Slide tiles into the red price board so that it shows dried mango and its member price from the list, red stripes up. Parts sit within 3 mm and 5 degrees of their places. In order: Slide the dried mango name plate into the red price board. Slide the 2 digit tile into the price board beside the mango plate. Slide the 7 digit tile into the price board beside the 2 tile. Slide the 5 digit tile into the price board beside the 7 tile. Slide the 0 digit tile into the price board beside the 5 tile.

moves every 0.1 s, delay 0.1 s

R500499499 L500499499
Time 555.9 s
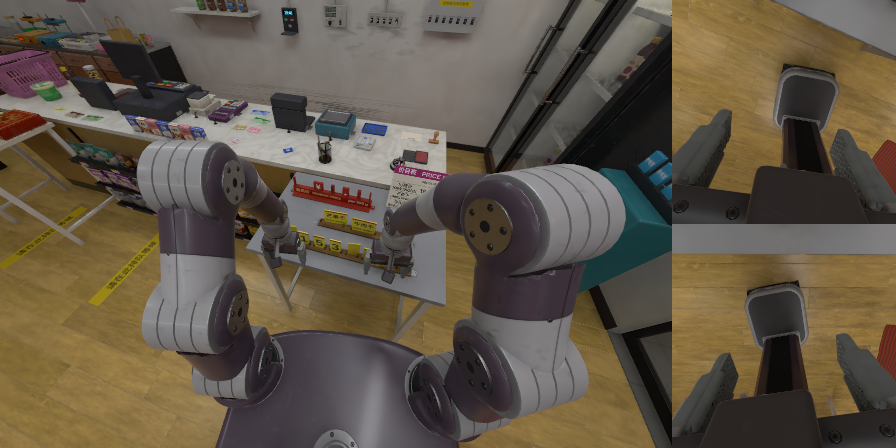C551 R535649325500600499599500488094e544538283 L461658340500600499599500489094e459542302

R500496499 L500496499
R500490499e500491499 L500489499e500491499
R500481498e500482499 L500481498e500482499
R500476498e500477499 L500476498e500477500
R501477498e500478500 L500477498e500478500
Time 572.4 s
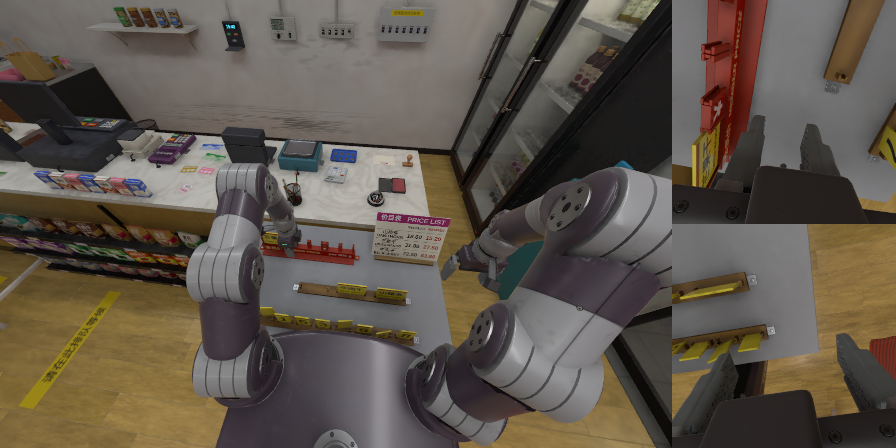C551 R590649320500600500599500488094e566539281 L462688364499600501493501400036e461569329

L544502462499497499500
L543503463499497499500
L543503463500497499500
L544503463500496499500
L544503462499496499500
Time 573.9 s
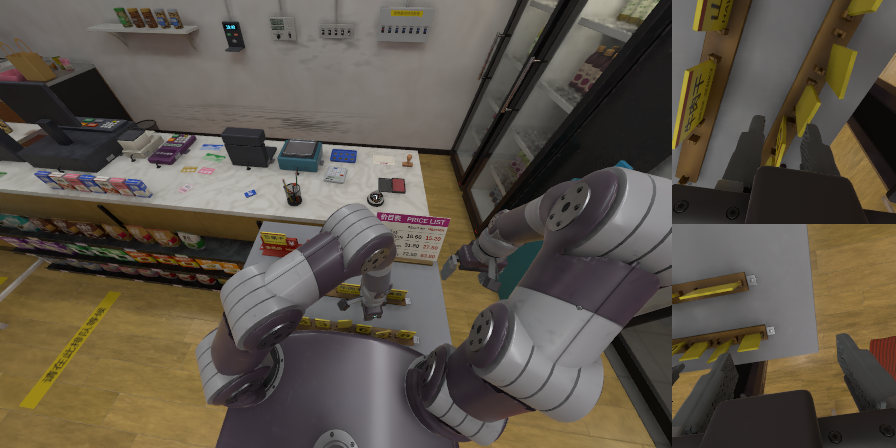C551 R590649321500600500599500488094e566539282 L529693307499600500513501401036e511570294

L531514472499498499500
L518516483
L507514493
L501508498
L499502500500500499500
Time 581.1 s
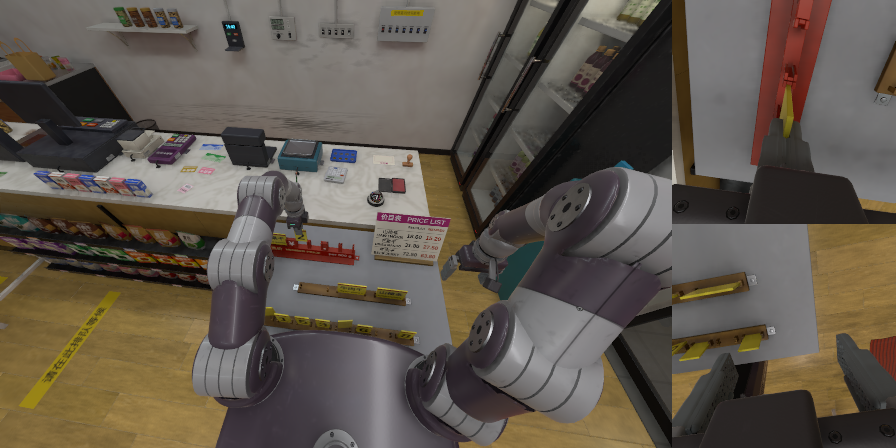C551 R590649320500600500599500488094e566539281 L462689391500600500487500401004e459585339

hold
L499506498
L499513499
L500519499
L500520499
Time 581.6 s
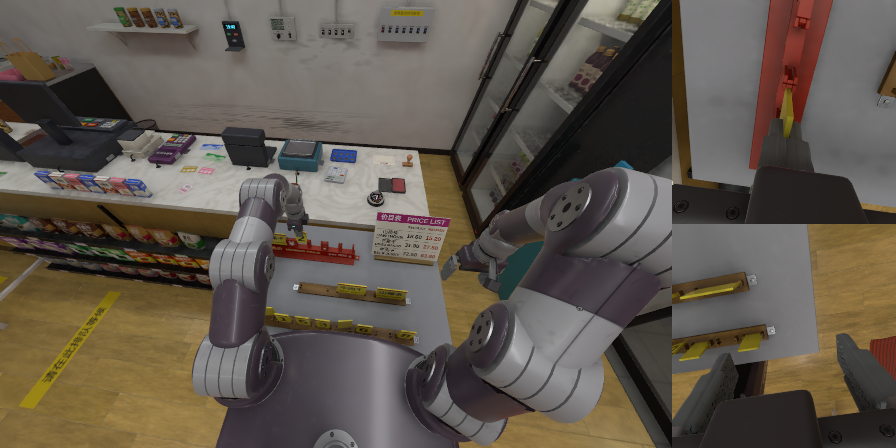C551 R590649320500600500599500488094e566539281 L462694391500600500487500401004e459589340

L500518499
L499513499
L500508499
L500503499
hold
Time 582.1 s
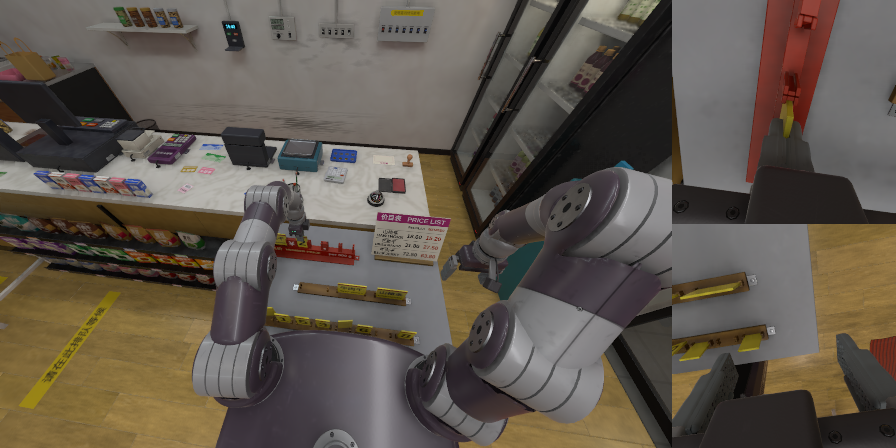C551 R590649320500600500599500488094e566539281 L462701391500600500488500401004e459594341

hold
hold
L499501499500500500526
hold
hold
L500499499
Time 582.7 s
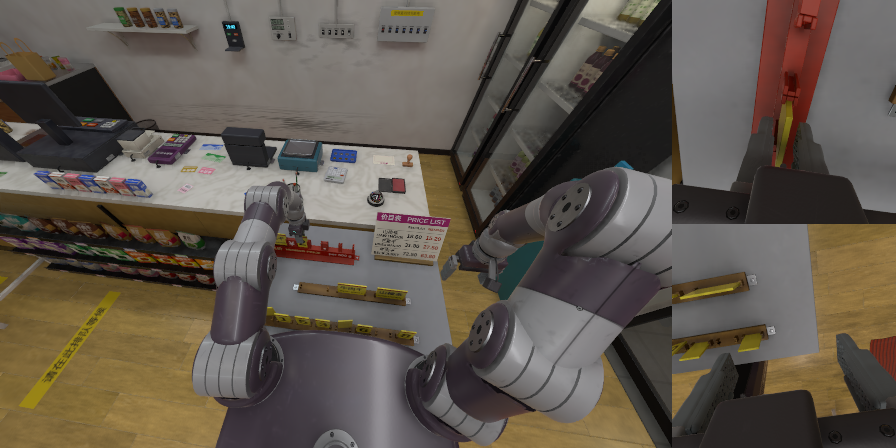C551 R590649320500600500599500488094e566539281 L462701391500600500487500401030e459595341

L500495498
L500488498
L500478498
L499466498
L496466488
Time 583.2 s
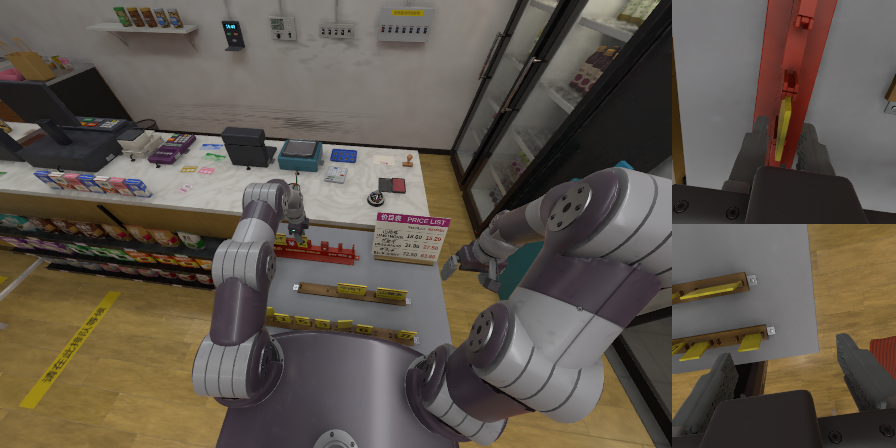C551 R590649320500600500599500488094e566539281 L462697391500600500488500401030e459590340

L490477471
L484491457499499500506
L481500450499498500500
L481504448500497500500
L481505448500496500500
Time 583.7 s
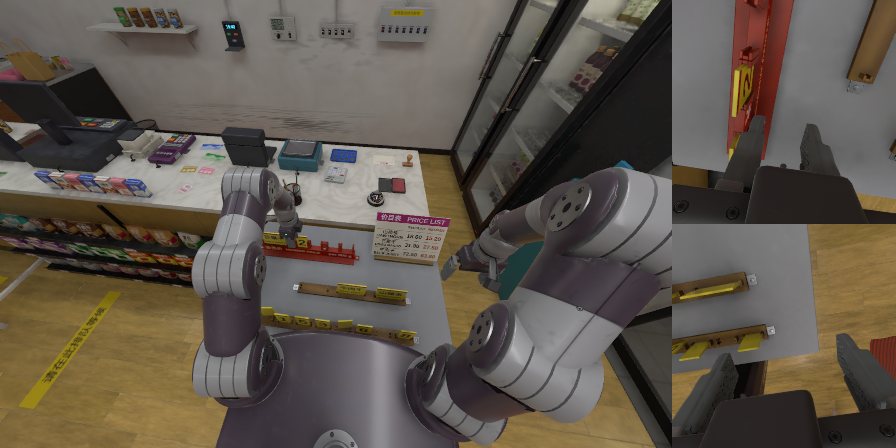C551 R590649320500600500599500488094e566539281 L455688373500600501489501401036e455572331

Re500501501 L481505448499496500500e487485489
L480506447499496501500
L480506448499497501500
L481506447499497500500
L481505447499496500500
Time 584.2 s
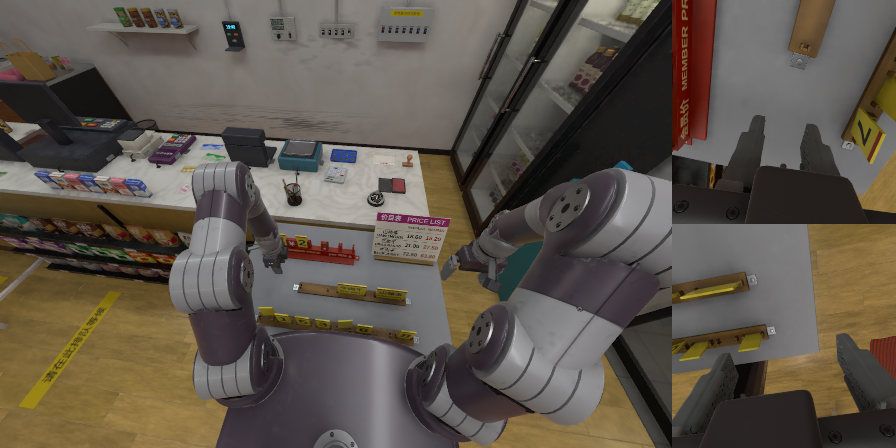C551 R590649320500600500599500488094e566539281 L445691346500600501496501400036e447566324

L480505447499496500500
L482509451500497500500
L484514456500497500500
L488516468499497500500
L493516483
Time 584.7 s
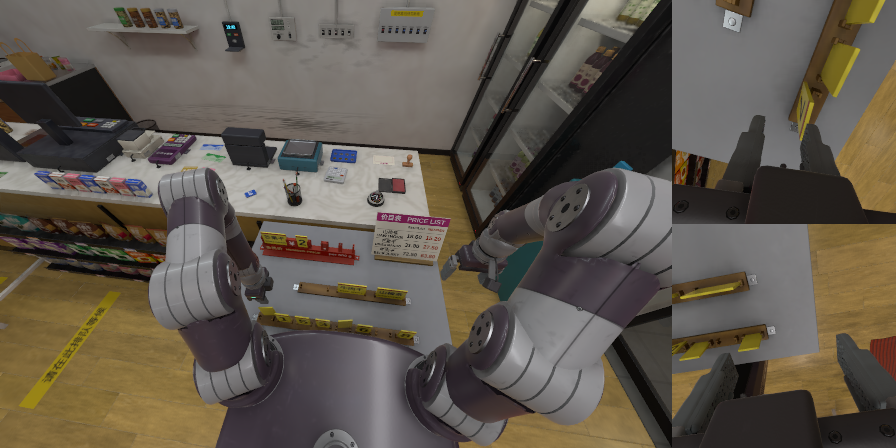C551 R590649321500600500599500488094e567539282 L436696322500600501502501400036e435569320

L497513494
L500506498
hold
hold
hold
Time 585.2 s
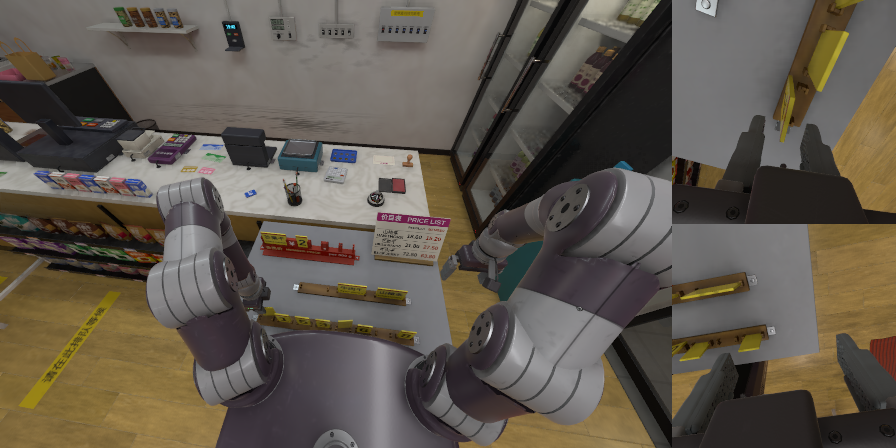C551 R590649320500600500599500488094e566539281 L435701319500600500503500400036e434573321

hold
L500504498501501500500
L502509496501502500500
L502515497500502500500
L501519498
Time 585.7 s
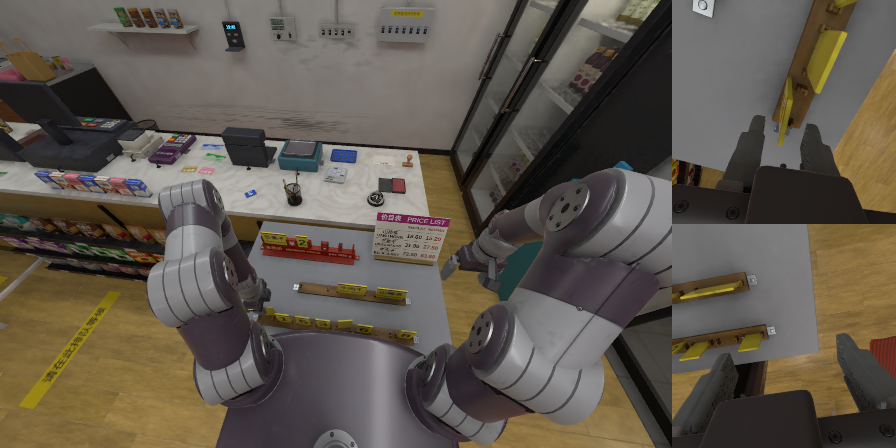C551 R590649321500600500599500488094e566539282 L436703318500600500501500400036e434577323

L500517498
L500512499500500500464
L500506499
hold
hold
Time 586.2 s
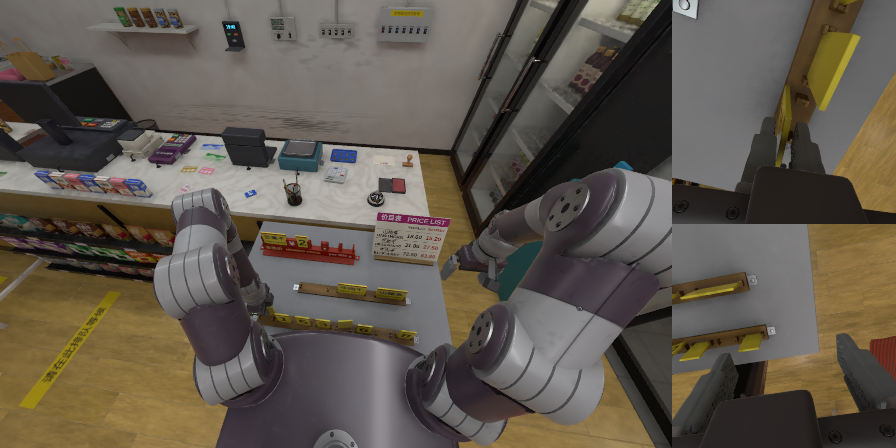C551 R590649320500600500599500488094e567539281 L436710318500600500501500400004e433583325

L500498499
L500492499
L500484499
L500472499
L500461499
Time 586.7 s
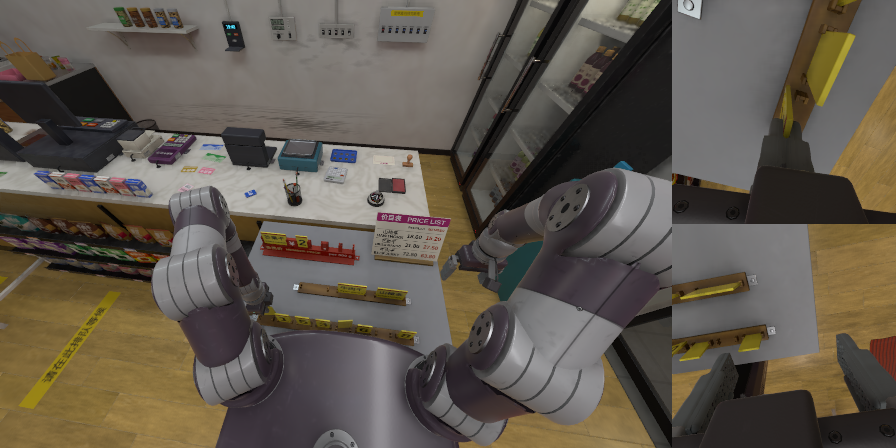C551 R590649320500600500599500488094e567539281 L436706318500600500501500400004e434576322

L501452499
L503449501500498500500
Re500501500 L508457510500490500500e518460481
L513469519499478499500e520474490
L517482528499465499500e521488498
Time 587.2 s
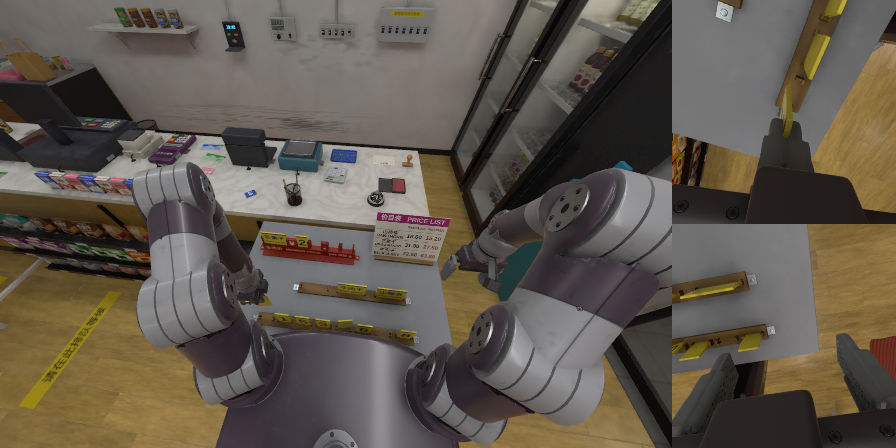C551 R590649321500600500599500488094e566540282 L438683322500600501511501401004e442555312

L520491535500456500500e521498505
L523496538500451499500e520503512
L526497539501449499500
L526497540501449499500
L526497540501450499500
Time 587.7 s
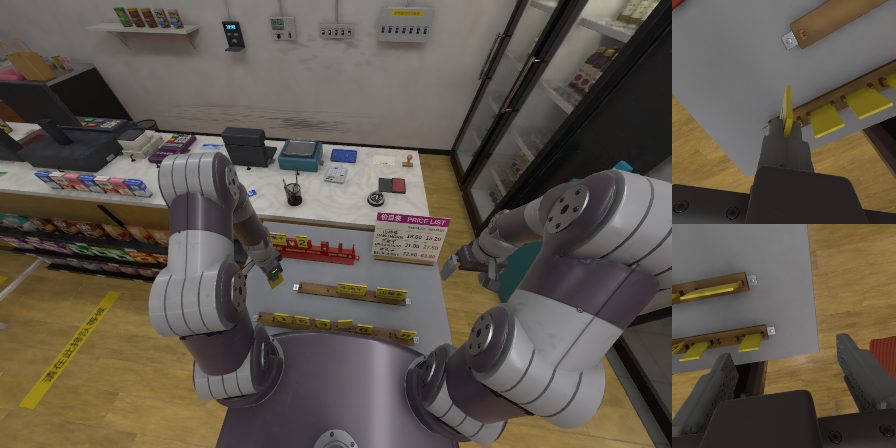C551 R590649320500600500599500488094e566539281 L449679340499600500581501441004e453556317

L526497541501450499500
L526496541501450499500
L526497541501450499500
L526497540501449499500
L525497540501449499500
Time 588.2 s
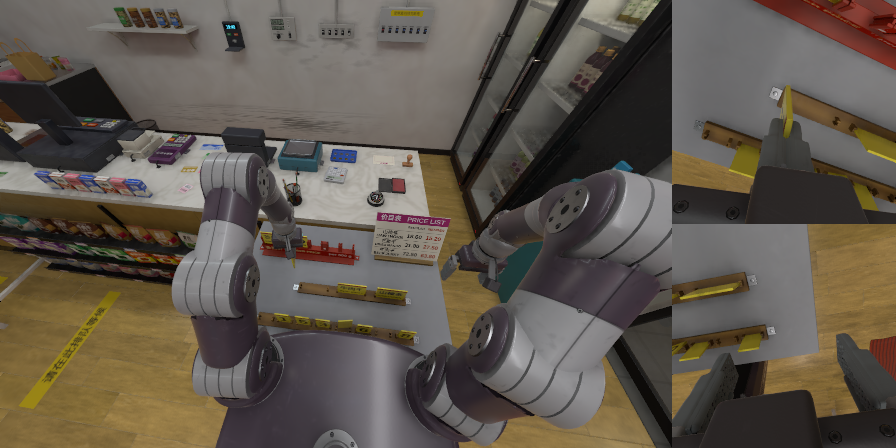C551 R590649320500600500599500488094e566539281 L463678361499600499596501528004e461562324

L525497541501450499500
L525497541501450499500
L524497539501451499500
L519499530501456499500
L513503520501463499500
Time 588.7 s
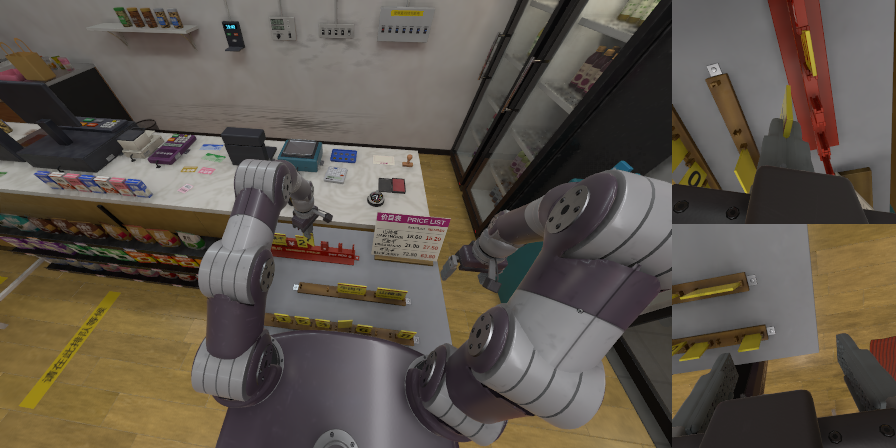C551 R590649320500600500599500488094e566539281 L475676382500600499538501592004e467572332

L510511514501478500500
L508518511501492500500
L504519507
L501516503
L499509500
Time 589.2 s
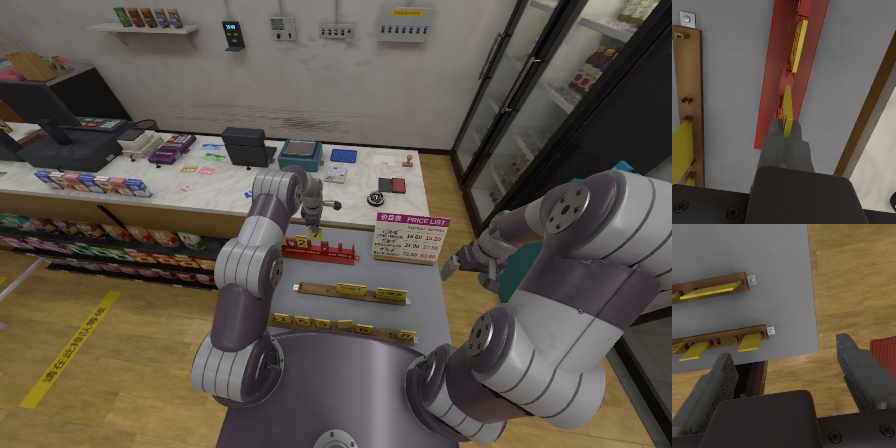C551 R590649320500600500599500488094e566539281 L480684389500600500512500599004e469581337

L499503499
hold
hold
hold
L498501499
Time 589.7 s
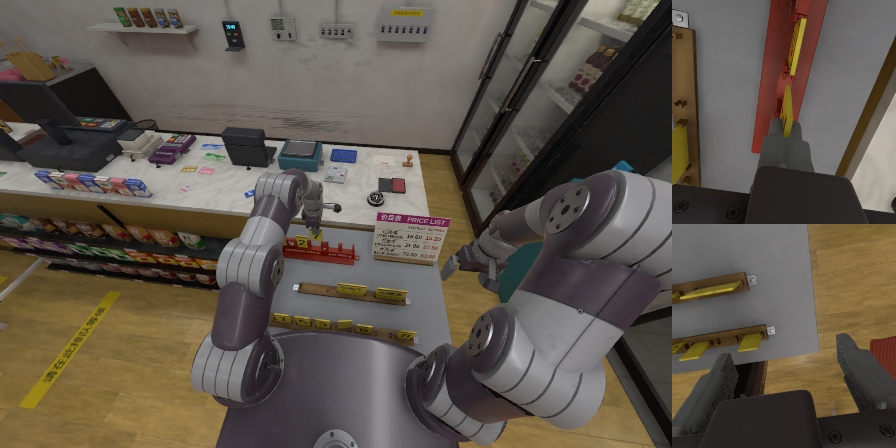C551 R590649320500600500599500488094e566539281 L480685389500600500512500599004e470582337

L496503498
L495503498
L496503499
L498504499
L499505499
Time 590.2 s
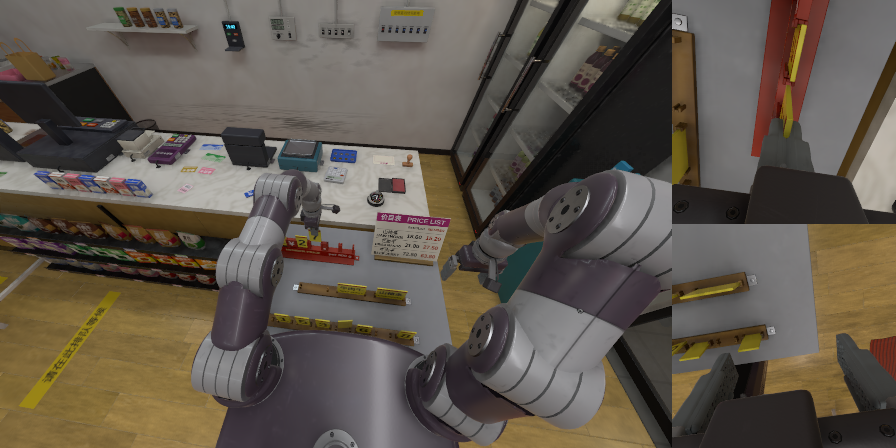C551 R590649320500600500599500488094e566539281 L478687389500600500512500599004e469583337

L500506498
L500505498
hold
L499500499
hold
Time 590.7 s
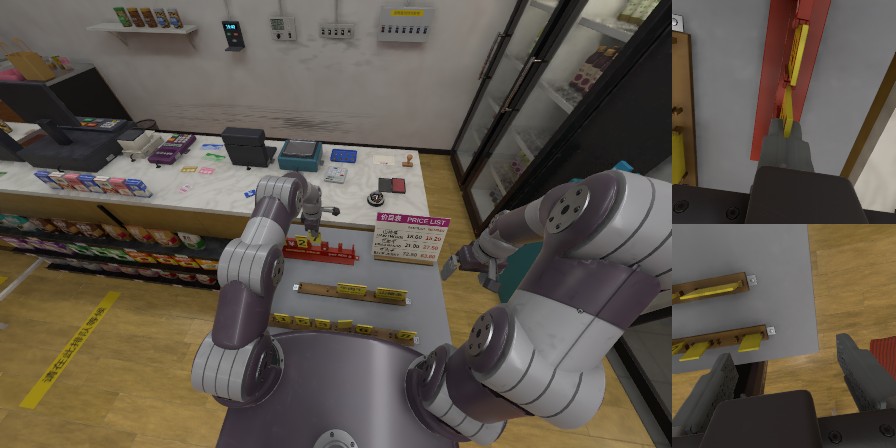C551 R590649320500600500599500488094e566539281 L478690389500600500512500599004e469585338

hold
L500506499
L500513499
L499519499
L499521499
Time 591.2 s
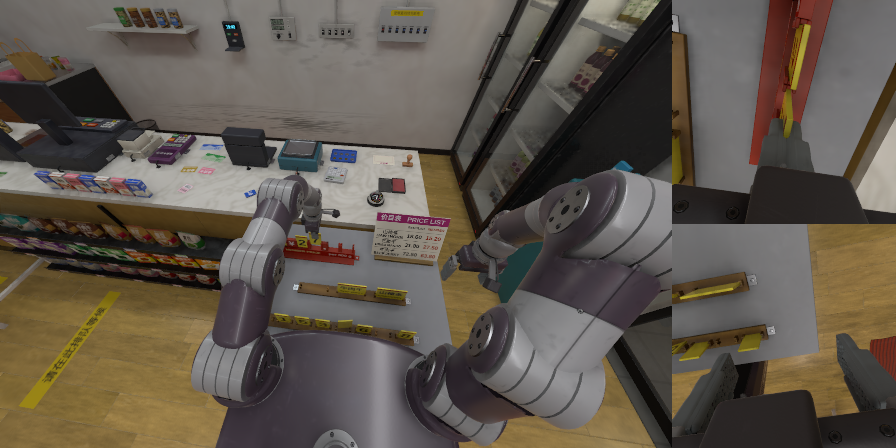C551 R590649320500600500599500488094e566539281 L478694389500600500512500599004e469587339

L499518499
L500513499
L500507499
L500504498
hold
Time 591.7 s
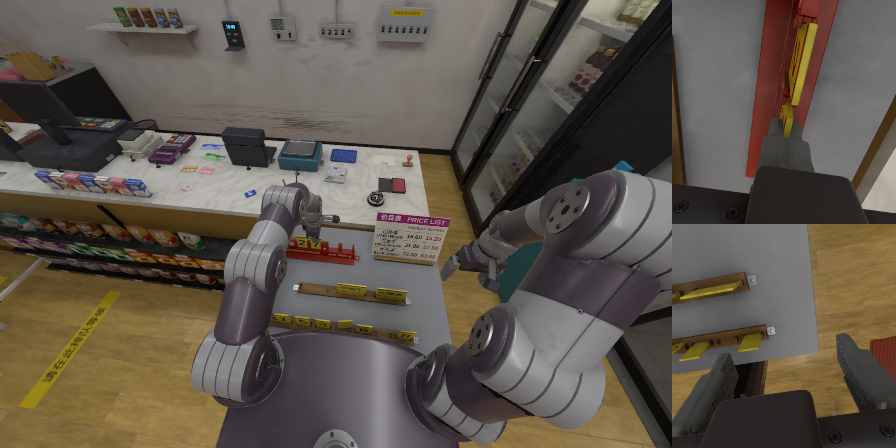C551 R590649320500600500599500488094e566539281 L478701389500600500512500599004e469594340

hold
hold
L500499500500500500500
hold
hold
